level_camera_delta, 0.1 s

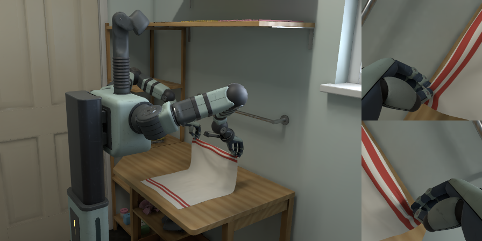R 254 553 1519, 14 99 7, 70 -15 70, 0, tips 13 42 100, 19 47 105, 4 47 104, -11 43 102. L 85 548 1759, 13 99 10, -90 16 -41, 0, tips 14 -39 102, 19 -48 105, 4 -46 104, -10 -43 102. Base. Camera 726, 0 25 97, 100 -1 0

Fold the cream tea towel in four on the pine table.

R500500500t502510495i499489495m500496499r500500500 L500500500t501487494i498512495m500503499r500500500 B500500500
